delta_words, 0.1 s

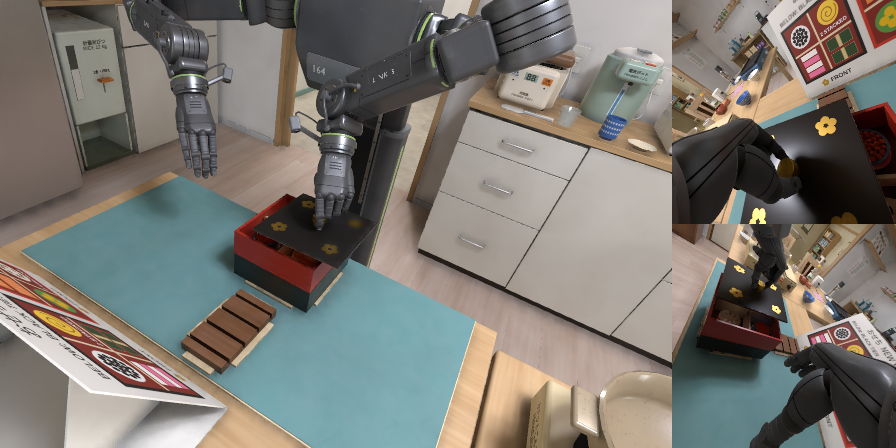R -190 381 676, 0 100 0, 44 0 -90, 81, tips 13 -10 103, 18 89 104, 4 89 105, -10 90 102, -24 87 86. L 39 401 557, 0 100 0, -2 0 100, 10, tips 13 -24 104, 13 -55 105, 6 -38 53, -8 -35 47, -18 -35 43. Base. Camera 1281, 10 59 80, 99 -17 0

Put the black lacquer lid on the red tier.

R left 1 tipaway 0t500500500i500499500m500500500r500499500l500500500 L left 34 down 8 away 20 tipaway 0 close 10t501489497i502512497m500500500r500501501l500500500
